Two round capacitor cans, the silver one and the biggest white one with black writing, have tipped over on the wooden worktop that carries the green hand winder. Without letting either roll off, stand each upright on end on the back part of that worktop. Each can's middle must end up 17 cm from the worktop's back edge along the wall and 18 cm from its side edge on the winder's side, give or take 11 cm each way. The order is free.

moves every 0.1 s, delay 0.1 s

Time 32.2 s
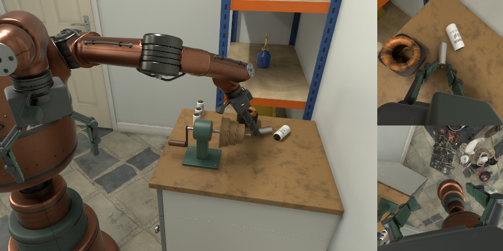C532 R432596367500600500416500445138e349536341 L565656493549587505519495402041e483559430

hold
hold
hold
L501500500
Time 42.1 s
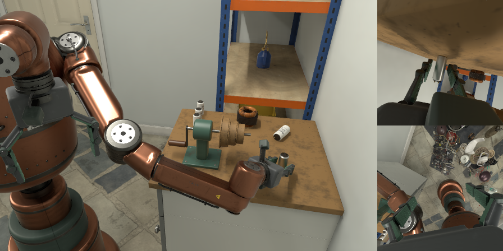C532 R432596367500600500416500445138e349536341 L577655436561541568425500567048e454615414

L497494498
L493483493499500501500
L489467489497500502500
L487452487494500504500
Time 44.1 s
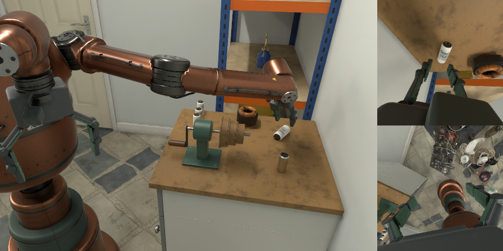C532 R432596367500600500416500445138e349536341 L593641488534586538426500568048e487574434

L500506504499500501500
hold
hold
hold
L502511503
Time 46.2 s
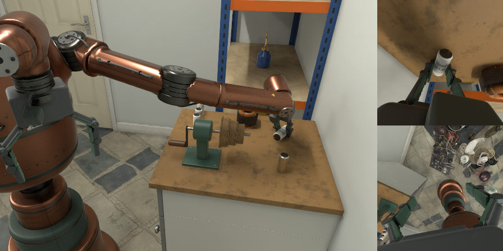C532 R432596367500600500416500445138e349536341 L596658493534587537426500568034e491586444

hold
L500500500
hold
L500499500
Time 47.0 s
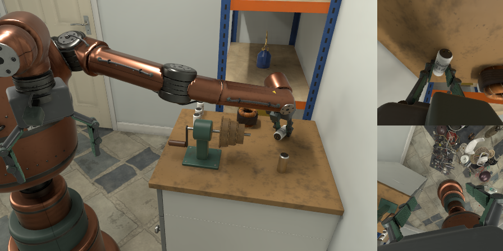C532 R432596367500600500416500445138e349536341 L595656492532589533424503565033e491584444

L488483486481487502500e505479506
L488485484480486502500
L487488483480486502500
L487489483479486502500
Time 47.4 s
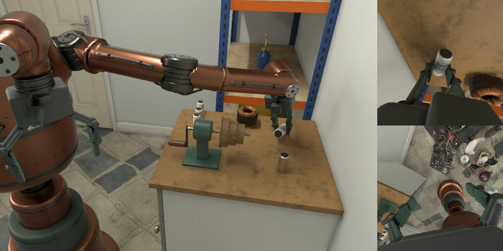C532 R432596367500600500416500445138e349536341 L592651487527595518415514551033e493577446

L487491482479487502500e502481505
L488491483479487502500
L488492482479487502500
L488493483479487502500e501485505
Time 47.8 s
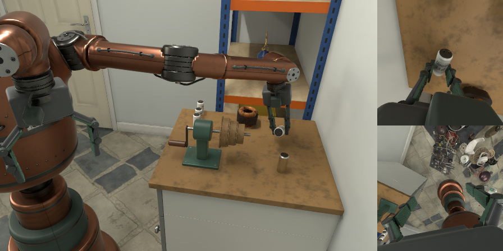C532 R432596367500600500416500445138e349536341 L588649481524597499408523533033e493570447

L488494483479487501500e502488504
L489495484479487501500e500487504
L489495484479487501500e500486504
L489496484479487502500e500490504
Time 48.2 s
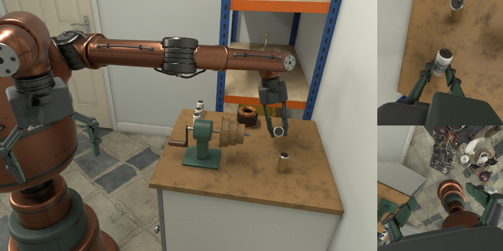C532 R432596367500600500416500445138e349536341 L584647476524595480405527512033e494565448

L489496484479487502500e501491505
L489497485479487502500e501495504
L490498485479487501500e501497503
L490499486479487501500e502497505
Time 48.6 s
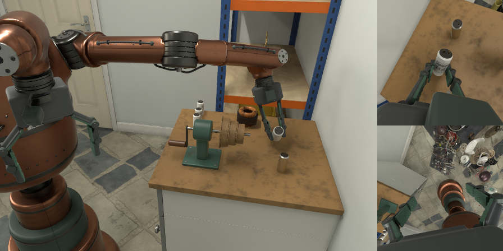C532 R432596367500600500416500445138e349536341 L581646470527588461404526491033e494561449

L490500486478488501500e501501503
L490500486478488501500e501503502
L490501486478488501500e501507501
L491502486479488501500e500512497
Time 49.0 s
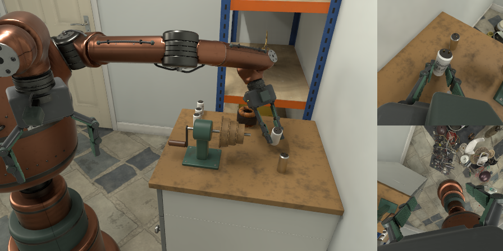C532 R432596367500600500416500445138e349536341 L578646466533577445406520471033e494561450

L491504487479488501500e500518496
L492506488479489501500e500522496
L493507490480489501500e501517500
L494509492482491501500e502518503
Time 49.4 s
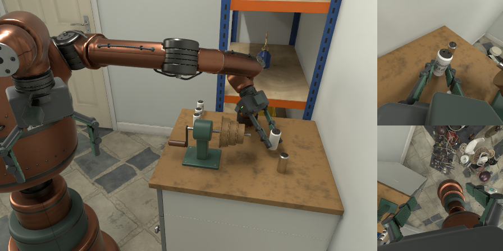C532 R432596367500600500416500445138e349536341 L575648461541563434411510455033e494566449

L496508495485492501500e502516504
L497508497489494500500e501515502
L498505499493496500500
hold
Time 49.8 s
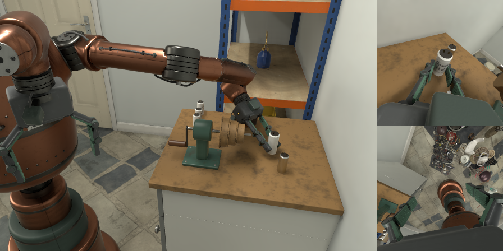C532 R432596367500600500416500445138e349536341 L574651459547551428416501446033e494572449

hold
hold
L499507500e499512498
L499514500e497522495
L499517500
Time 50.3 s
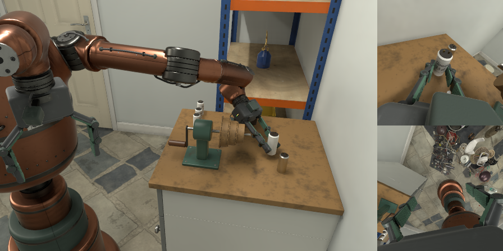C532 R432596367500600500416500445138e349536341 L573652459547550428416500445033e494573450

L500514500
hold
hold
hold
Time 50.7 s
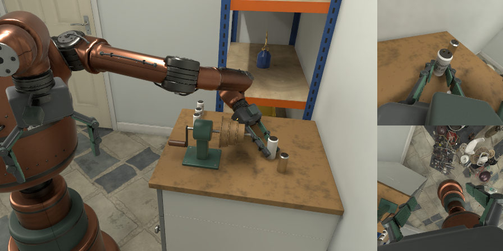C532 R432596367500600500416500445138e349536341 L573656459547550427416500445033e494579449

hold
L499504500501500500527
hold
hold
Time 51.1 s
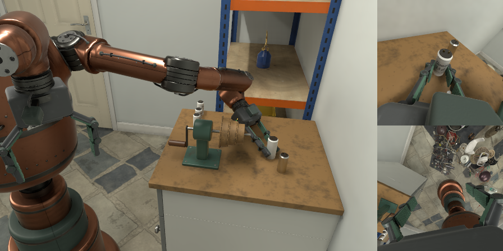C532 R432596367500600500416500445138e349536341 L573656459548550428416500445035e494579449

L500500500500500500500
hold
hold
hold
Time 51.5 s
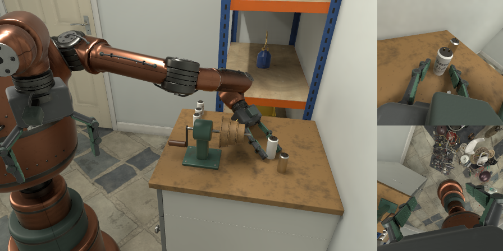C532 R432596367500600500416500445138e349536341 L573657459548550428416500445060e494580449

hold
L497493503
L494482509
L489470516
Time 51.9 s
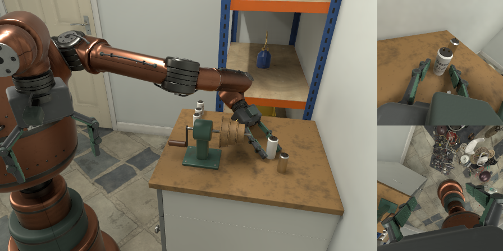C532 R432596367500600500416500445138e349536341 L573656460547550428416500445060e494580449

L485459523
L482451527e503469506
L481447528
L481448526
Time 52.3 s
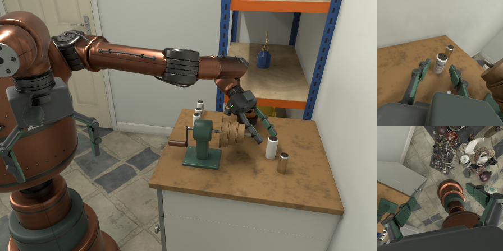C532 R432596367500600500416500445138e349536341 L568643467548550428417500445060e494572449

L483452523
Re500500500 L486459519e501473509
L490466515e501470512
L493476511e501472513
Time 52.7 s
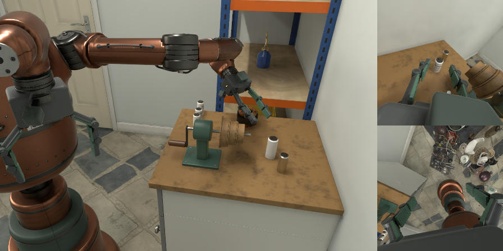C532 R432596367500600500416500445138e349536341 L563627475548550428417500445060e494563450

hold
hold
hold
hold
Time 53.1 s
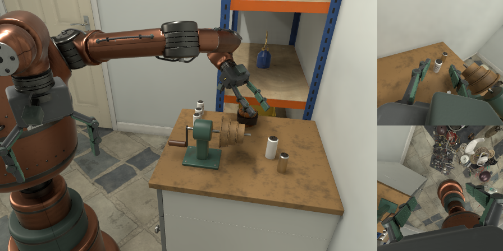C532 R432596367500600500416500445138e349536341 L562623477548550428416500445060e494555453

hold
hold
hold
hold
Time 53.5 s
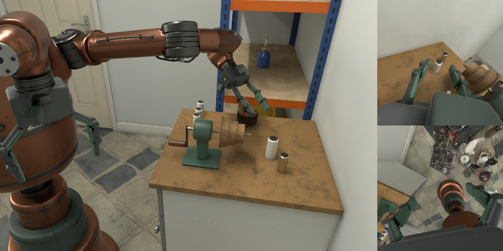C532 R432596367500600500416500445138e349536341 L562623477547550428416500445060e494555453

hold
hold
hold
hold
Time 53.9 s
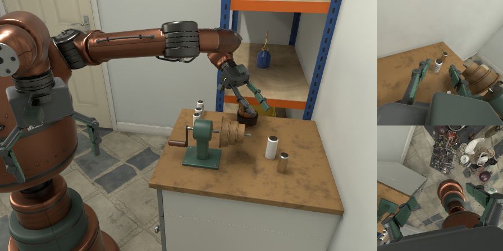C532 R432596367500600500416500445138e349536341 L562623477547550428416500445060e494555453

done
